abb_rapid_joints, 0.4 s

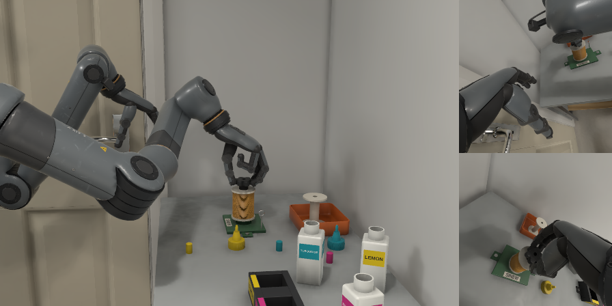R joints 50 24 -44 89 15 -102 79, 659 -100 965, 0 0 -100, 84 -54 0, 31, tips 8 22 123, 26 69 124, 6 70 124, -13 41 58. L joints 22 -3 -21 128 -12 -115 20, 493 112 1034, 0 0 -100, -100 0 0, 96, tips 17 13 122, 29 -106 123, 6 -107 125, -18 -107 121. Torso joints 657. Base. Camera 48 -1073 1300, 49 84 -23, 86 -51 0
T_ROB_R: MoveAbsJ [49.9,23.9,-43.6,89.0,15.0,-101.5,79.3], vmax, fine, tool0;
T_ROB_R: g_MoveTo 31.2;
T_ROB_R: Set_thumb [8.4,21.9,122.6];
T_ROB_R: Set_index [25.5,69.0,124.0];
T_ROB_R: Set_middle [5.6,70.2,124.3];
T_ROB_R: Set_ring [-13.4,41.0,57.6];
T_ROB_L: MoveAbsJ [21.8,-3.1,-20.9,128.5,-12.3,-115.0,20.0], vmax, fine, tool0;
T_ROB_L: g_MoveTo 96.0;
T_ROB_L: Set_thumb [16.8,12.6,122.0];
T_ROB_L: Set_index [29.1,-106.0,123.5];
T_ROB_L: Set_middle [5.6,-106.9,124.6];
T_ROB_L: Set_ring [-18.0,-107.0,121.0];
Set_torso [657.2];
Set_base [0.0,0.0,0.0];

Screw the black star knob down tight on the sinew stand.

T_ROB_R: MoveAbsJ [50.0,23.8,-43.6,88.8,15.0,-101.6,79.4], vmax, fine, tool0;
T_ROB_R: g_MoveTo 48.2;
T_ROB_R: Set_thumb [16.0,13.7,123.1];
T_ROB_R: Set_index [26.6,77.8,124.0];
T_ROB_R: Set_middle [5.6,79.5,124.3];
T_ROB_R: Set_ring [-13.3,39.9,63.3];
